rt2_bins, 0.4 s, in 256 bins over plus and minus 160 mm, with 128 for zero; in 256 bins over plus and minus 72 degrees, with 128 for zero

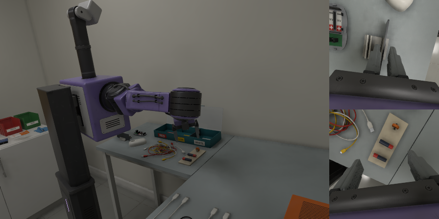R 381 -248 133, 24 16 -96, 76 -64 9, 94. L 312 308 70, 5 -34 -94, -99 -16 1, 19. Base. Camera -335 -1012 573, 59 76 -26, 76 -64 -12

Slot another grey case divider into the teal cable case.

0 128 128 128 128 128 128 0 128 128 114 128 128 128 204 128 128 128
